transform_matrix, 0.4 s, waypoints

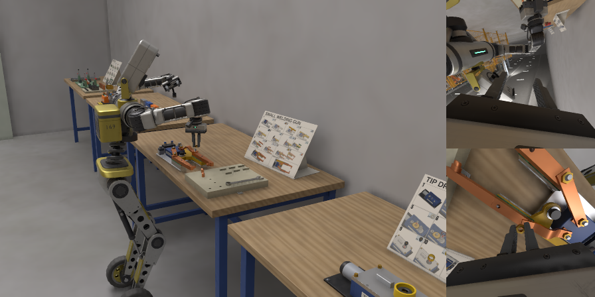R 391 -66 963, 0 -1 -100, -83 56 0, 16. L 354 217 1244, -20 -98 -6, 88 -21 43, 56. Base. Camera -375 -2223 1664, 38 88 -30, 92 -39 0
right matrix: -0.559 -0.829 -0.003 0.391 -0.829 0.559 -0.009 -0.066 0.009 -0.003 -1.000 0.963; gripper: 0.016
left matrix: 0.431 0.880 -0.199 0.354 -0.029 -0.206 -0.978 0.217 -0.902 0.427 -0.063 1.244; gripper: 0.056
base: 0.000 0.000 0.000

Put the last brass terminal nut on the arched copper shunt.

right matrix: -0.517 -0.856 0.000 0.389 -0.856 0.517 -0.004 -0.051 0.003 -0.003 -1.000 0.959; gripper: 0.000
left matrix: 0.431 0.880 -0.198 0.354 -0.029 -0.206 -0.978 0.216 -0.902 0.427 -0.064 1.244
